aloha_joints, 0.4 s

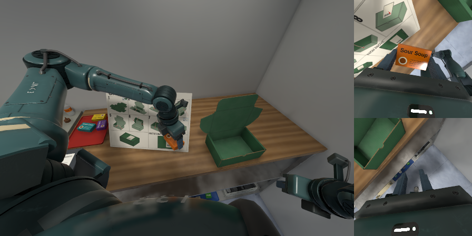R joints 16 36 -22 139 32 -108 39, 385 -205 142, 44 5 -90, 10 -100 0, 32. L joints 104 57 -113 128 83 -71 46, 374 199 155, 12 -6 -99, -43 -90 0, 79. Torso joints 441. Base. Head 28 42. Camera 103 39 556, 66 35 -67, 47 -88 0
[1.814, 0.987, -1.979, 2.237, 1.451, -1.237, 0.809, 0.72, 0.275, 0.631, -0.391, 2.421, 0.556, -1.884, 0.682, 0.29, 0.441, 0.000, 0.000, 0.000, 0.488, 0.735]

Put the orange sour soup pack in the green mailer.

[1.750, 0.667, -1.933, 2.009, 1.478, -1.164, 0.749, 0.70, 0.280, 0.630, -0.388, 2.423, 0.561, -1.889, 0.682, 0.29, 0.440, 0.000, 0.000, 0.000, 0.487, 0.735]
